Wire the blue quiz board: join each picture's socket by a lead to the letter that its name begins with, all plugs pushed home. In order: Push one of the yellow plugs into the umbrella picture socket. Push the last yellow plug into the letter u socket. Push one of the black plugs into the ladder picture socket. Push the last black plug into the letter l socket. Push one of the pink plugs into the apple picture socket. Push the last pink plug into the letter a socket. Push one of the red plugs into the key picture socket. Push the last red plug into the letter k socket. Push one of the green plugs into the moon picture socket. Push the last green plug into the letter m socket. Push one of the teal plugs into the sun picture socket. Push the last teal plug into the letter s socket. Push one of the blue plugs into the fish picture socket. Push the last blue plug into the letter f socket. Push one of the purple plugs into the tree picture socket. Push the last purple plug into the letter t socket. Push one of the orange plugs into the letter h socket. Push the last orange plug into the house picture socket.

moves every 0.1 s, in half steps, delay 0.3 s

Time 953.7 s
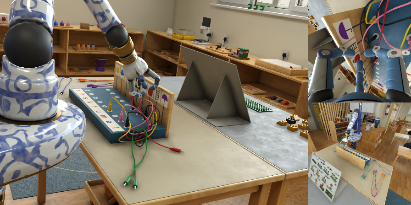C517 R506587557550581531415541532026t500479633i518511633m482510633e428475512

R548562428466520496500
R537582448471518497500
R521590466475516497500
R513580478482510497500
R508560486491506499500
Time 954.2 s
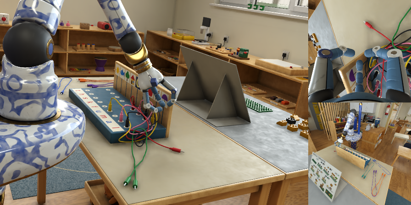C517 R522595533556583494423555531026t500479633i518511633m482510633e442479516

R503532492496502499500
hold
hold
hold
hold
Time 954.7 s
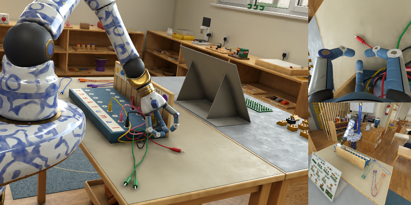C517 R526613526556580477426560530026t500479633i518511633m482510633e447496528

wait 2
R510508490500498500500
R518516478502496501500
R521524473502494501500
R520526475500494500500
R515528481500494500500
R511528491
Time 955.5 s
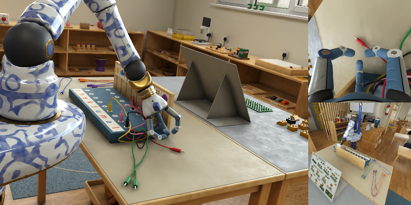C517 R527615524556580479425560529026t500479633i518511633m482510633e447497529

R508524496
R507518497t500503500i498498500m503499500
R503512500t500505500i496497500m505498500
R500506500i496497500m504497500
R500506500t500504500i495498500m504497500
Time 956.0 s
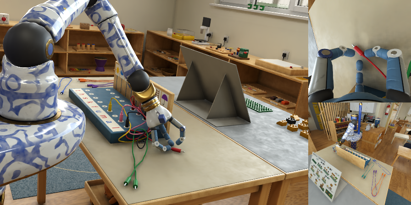C517 R531622520557580481424560526026t500479633i518511633m482510633e448506534

Rt500504500i495499500m505498500
R502506501t500504500i495499500m505498500
Rt500505499i495499500m505498500
R500504500t500500499i499502500m505498500
R502502501m505498500
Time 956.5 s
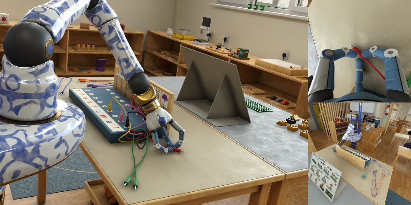C517 R532624520557580481424560526014t500485633i514506632m487506633e448508534

R502496501t500502499i496500498m503499498
R500488500t500504498i494499497m504498496
R501480498
R500472500t500503498i494497497m505498496
R500470500t500503499i493497496m506498495
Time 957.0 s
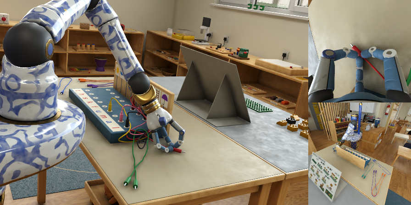C517 R532624520557580481424560526007t500487632i512506632m493504633e448508534

R500472500t500503499m507497495
R501484498t500504498i492496495m508497494
R500494500i491497495m509497494
Rt500503498i491496494
Rm510496493
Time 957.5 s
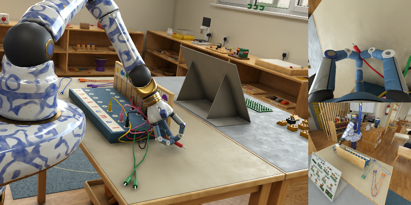C517 R532617520557580481424560526003t500491630i510504632m492503632e449501531

R498496499
R493476500497496500500t500503499i491497494
R484450501492488501500
R475428497482476505500
R470418498475464507500m510496493
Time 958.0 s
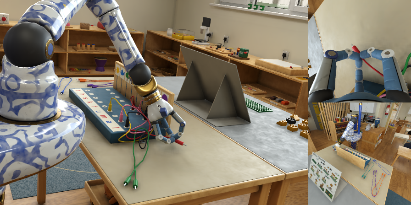C517 R532616520557580481424560526002t500492630i510503632m492503632e449500530

R464420499473458508500e478420438
R457430499470456508500e473430437
R444452503468454507500e473446447
R435474509468456507500e473462462
R435488520468456507500
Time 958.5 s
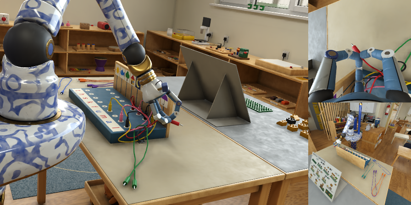C517 R525597520558580483419558495002t500492630i510504632m492503632e444481518

R441496532468456507500
R448500539469456505500
R455500544469456505500
R460498547468456507500
R463498550470456508500
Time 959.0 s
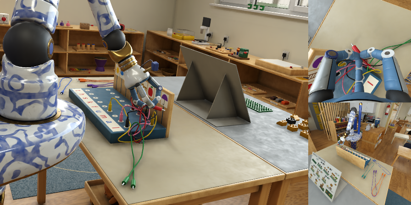C517 R509590524560579485428544446002t500492630i510504632m492503632e437471508

R463498550469456505500
R464498548469456505500
R466498549469456505500
R467498550469458505500
R467498550469456503500
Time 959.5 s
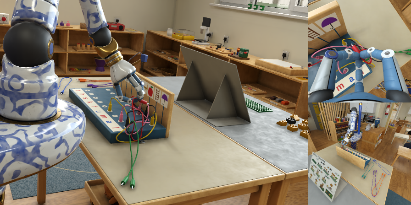C517 R497589537562578487457519412002t500492630i510504632m492503633e436471508

R467496550469456503500
R466496552468456504500
R467498555468456504500
R465498554469456503500
R465498554469458503500e492518519
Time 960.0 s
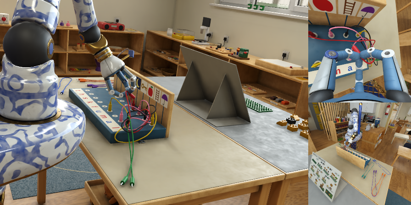C517 R489589549563577490493492401002t500492630i510504632m492503633e435474512

R465498556469458503500e491520520
R464498558469456503500
R461498558467456501500
R462498561467456501500
R461502563467458501500
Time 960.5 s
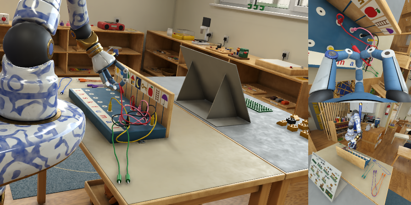C517 R478588566565576492536460416002t500492630i510504632m492503633e434479517

R460504565467458501500
R456508567468456500500
R455518568468456500500
R462540561468458500500
R471558548471462499500
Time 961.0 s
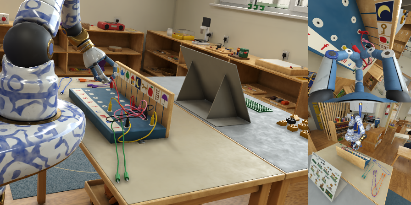C517 R467588583566575494565440453002t500492630i510504632m492503633e434488525

R481560531478472500500
R489550516488484499500
R495528507497492500500
hold
hold
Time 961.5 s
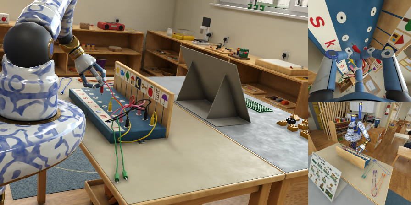C517 R458600597567574496574433496002t500492630i510504632m491503633e431505535

hold
R500500500
hold
hold
R500502497493492500500
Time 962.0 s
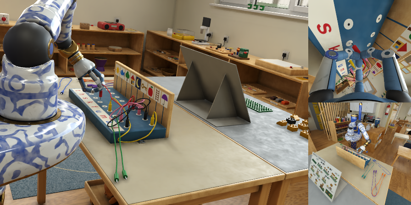C517 R457603598567574498574433499002t500492630i510504632m491503633e430508536

R499506494487486501500
R501508496
R502508497497498500500
R502506497e494502501
R502506497
R501504498
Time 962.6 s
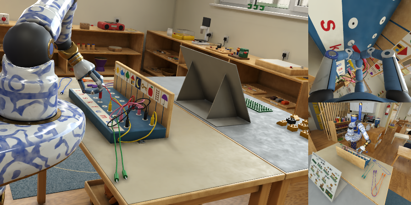C517 R457605598567574498574433508002t500492630i510504632m492503633e431508536

R500506500
hold
hold
hold
R500506500
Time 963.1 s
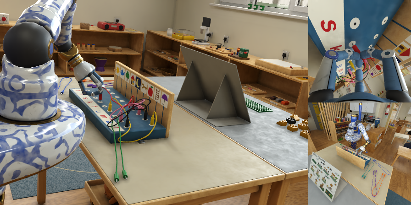C517 R458606597567574498574433508002t500493630i510504632m491503633e430509536

R500510500
R500514500
R502516501
R500518500
R500518500
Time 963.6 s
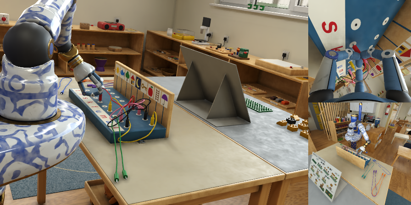C517 R458607597567574498574433508002t500493630i510504632m491503633e430509537

R500518500
R501518498t500502499i490494494
R501512498
hold
hold
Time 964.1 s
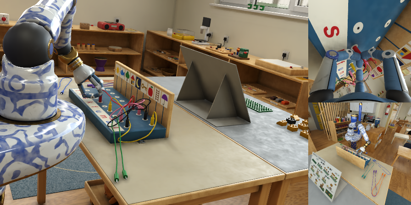C517 R458609597567574498574433508002t500494629i509506632m491504633e430511537

R501504498t500501500i492495495m509495494
R500496500t500494502i499499498m502500497
R500494500t500488503i506503500m493504499
R497492500501500498500t500486504i509506501m491507500
R493488500t500488503i509506502m490507502
R491484499t500495500m494504501
R488474499i502501500
